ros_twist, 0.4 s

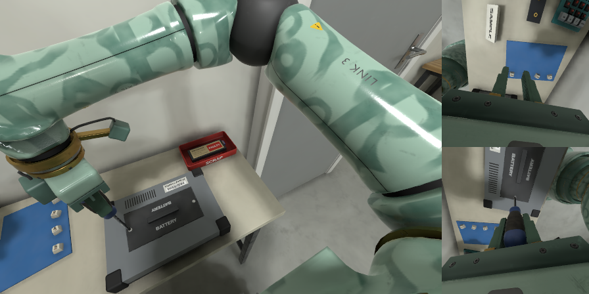R 399 98 196, -1 5 -100, -90 -43 -1, 29. L 445 363 169, 2 -2 -100, 100 0 2, 26. Base. Camera 166 -36 503, 61 -31 -73, -45 -89 0

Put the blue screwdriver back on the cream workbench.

right_twist: {linear: {x: 0.000, y: -0.003, z: 0.043}, angular: {x: -0.01, y: 0.00, z: 0.33}}
right_gripper: {position: 0.000}
left_twist: {linear: {x: 0.087, y: -0.125, z: -0.045}, angular: {x: -0.12, y: -0.90, z: -0.80}}
left_gripper: {position: 0.056}
cmd_vel: {linear: {x: 0.000, y: 0.000}, angular: {z: 0.000}}
